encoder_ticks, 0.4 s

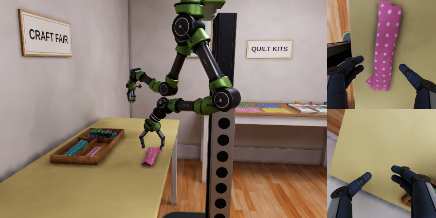R joints 39 18 94 -8 -70 -163, 517 -585 1001, 9 0 -100, -57 82 -5, 44, tips 0 -31 145, 12 30 147, -12 29 147. L joints -34 -39 124 -26 -53 -138, 262 145 865, 0 0 -100, 100 -3 0, 79, tips 0 49 145, 12 -47 147, -12 -48 147. Torso joints 728. Base. Camera 110 1533 1326, 7 -98 -18, -100 -7 1
2493,2256,3117,1955,1250,197,44,0,-31,145,12,30,147,-12,29,147,1662,1606,3458,1754,1449,481,79,0,49,145,12,-47,147,-12,-48,147,728,0,0,2048

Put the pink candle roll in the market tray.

2494,2256,3117,1955,1250,197,45,0,-32,146,12,30,147,-12,30,147,1658,1610,3443,1749,1458,491,80,0,49,145,12,-48,146,-12,-48,147,728,0,0,2048
